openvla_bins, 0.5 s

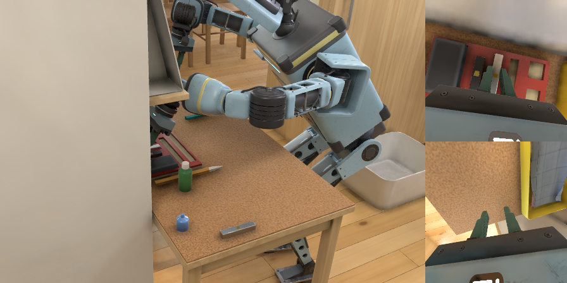R -152 -280 1813, -25 85 45, -85 3 -53, 35. L -212 15 1494, -50 84 20, -47 -46 75, 17. Base. Camera 796, 4 -87 -50

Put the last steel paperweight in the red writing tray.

128 128 128 128 128 128 80 130 125 128 128 128 128 75 128 128 128
